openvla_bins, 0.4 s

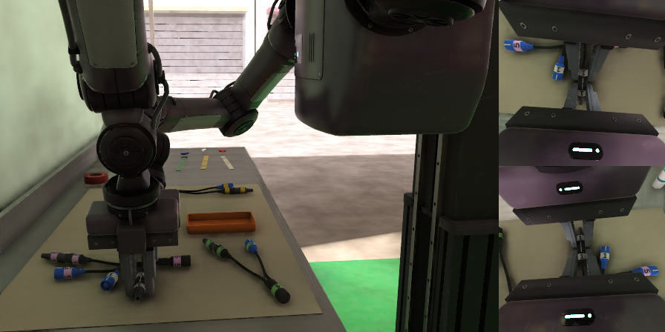R -155 152 683, 8 88 -47, -99 3 -12, 16. L -150 163 650, -2 92 38, 99 -3 12, 15. Base. Camera 1136, 0 -98 -22

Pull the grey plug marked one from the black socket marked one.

128 127 128 128 128 128 0 129 128 121 122 128 127 0 128 128 128
